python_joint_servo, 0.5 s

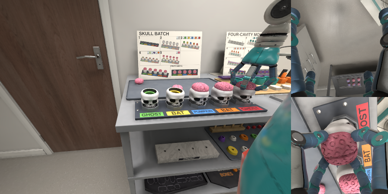R joints 30 139 -79 130 113 -37 -92, 151 -565 81, 0 0 -100, 10 99 0, 47, tips 0 -30 122, 30 0 122, 0 30 122, -30 0 122. L joints 91 88 -69 110 -69 99 -46, 395 371 265, 0 0 -100, 0 -100 0, 126, tips 0 73 123, 73 0 123, 0 -73 123, -73 0 123. Torso joints 474. Base. Head -41 29. Camera 144 -60 214, 66 -58 -48, -66 -75 0
right.servo_j([0.527, 2.424, -1.383, 2.268, 1.973, -0.654, -1.614])
right.gripper.move(0.047)
right.move_thumb(0.000, -0.030, 0.122)
right.move_index(0.030, 0.000, 0.122)
right.move_middle(0.000, 0.030, 0.122)
right.move_ring(-0.030, 0.000, 0.122)
left.servo_j([1.593, 1.542, -1.203, 1.917, -1.204, 1.720, -0.808])
left.gripper.move(0.126)
left.move_thumb(0.000, 0.073, 0.123)
left.move_index(0.073, 0.000, 0.123)
left.move_middle(0.000, -0.073, 0.123)
left.move_ring(-0.073, 0.000, 0.123)
torso.move(0.474)
base.move(0.000, 0.000, 0.000)
head.move(-0.722, 0.498)

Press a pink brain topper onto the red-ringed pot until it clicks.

right.servo_j([0.566, 2.470, -1.343, 2.269, 2.037, -0.732, -1.644])
right.gripper.move(0.060)
right.move_thumb(0.000, -0.037, 0.123)
right.move_index(0.037, 0.000, 0.122)
right.move_middle(0.000, 0.036, 0.122)
right.move_ring(-0.036, 0.000, 0.122)
left.servo_j([1.593, 1.540, -1.203, 1.916, -1.205, 1.721, -0.808])
